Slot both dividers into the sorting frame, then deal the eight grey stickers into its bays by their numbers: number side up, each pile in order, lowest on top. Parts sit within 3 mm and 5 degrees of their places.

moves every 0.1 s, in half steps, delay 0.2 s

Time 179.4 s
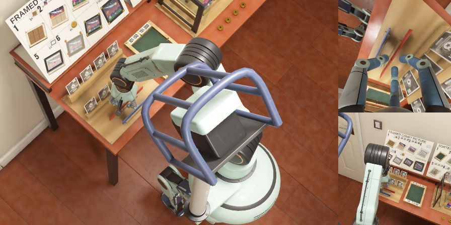C569 R498904407500600501424500566023t500478647i516509647m484509647e546772384

R500502500500502500500t500509497i491495496m508495496
R498512501t500512495i488493493m511493493
R498524501t500497501i504503502m496503502
R497530500501500502500t500494504i510507505m491507505
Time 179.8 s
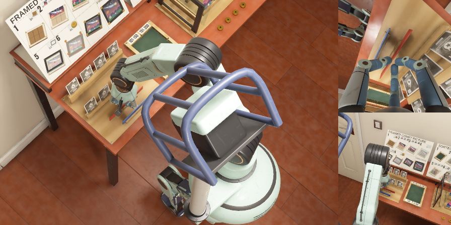C569 R498905407500600501425499566000t500488642i506502642m494502642e546773385

R499532498t500497504i503503505m497503505
R499528498t500501502i500500503m500500503
R500518500t500504501i497498501m503498501
R500510500t500505501i495497500m505497500
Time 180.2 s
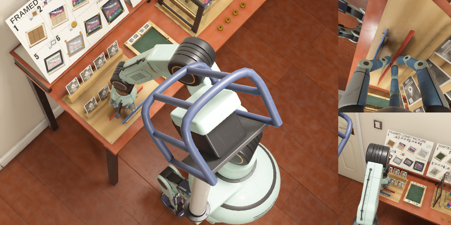C569 R497912407499600501425499566011t500485646i511506647m489506647e542776387

Rt500505500i495497500m505497500
Rt500506499i494497499m505497499
Rt500504498i495497497m505497497
Rt500510495i489493492m511493492
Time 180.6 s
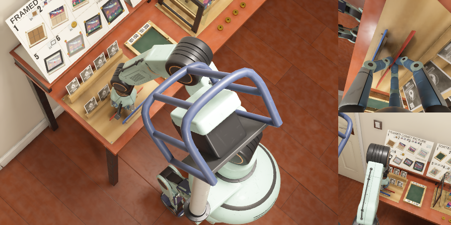C569 R497912407499600501425499566003t500489647i507505648m492505648e541777387

R500498500t500515491i483489487m517489487
R500484500t500516491i482489486m518489486
R500470500i482489487m518489487
R500470500
